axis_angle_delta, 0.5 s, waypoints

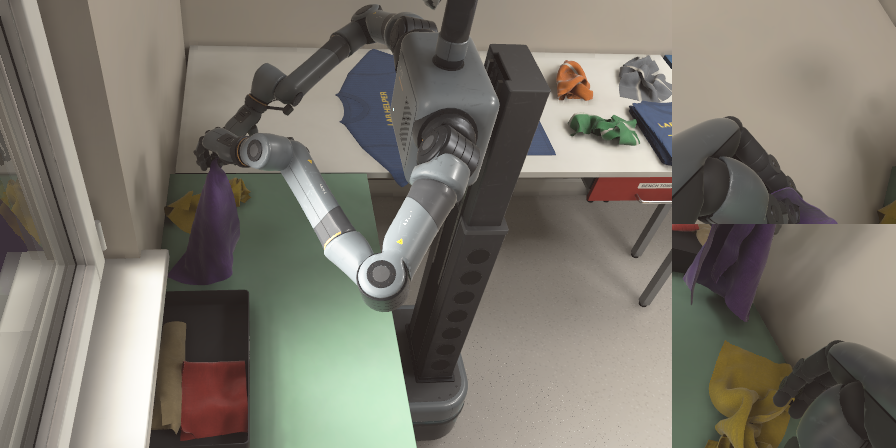R 499 -215 935, 0 1 -100, 82 58 1, 40, tips 17 18 123, 26 75 125, 6 75 125, -15 75 121. L 554 49 1138, 31 -26 -91, -66 63 -40, 0, tips 16 -41 123, 24 -49 125, 6 -49 124, -13 -48 121. Base. Camera 455 1203 2133, -12 -69 -72, -99 9 8

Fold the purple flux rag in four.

right position: 0.0 0.0 0.0; gripper: 4.0; thumb: 0.0 -0.1 0.0; index: 0.0 0.0 0.0; middle: 0.0 0.1 0.0; ring: 0.0 0.0 0.0
left position: 0.8 0.4 5.5; rotation: -0.25 -0.37 0.89 18.0; thumb: 0.5 -2.9 -1.5; index: -0.2 1.9 -0.9; middle: 0.0 0.7 -0.5; ring: 0.0 0.0 0.0
base: 0.0 0.0 0.0
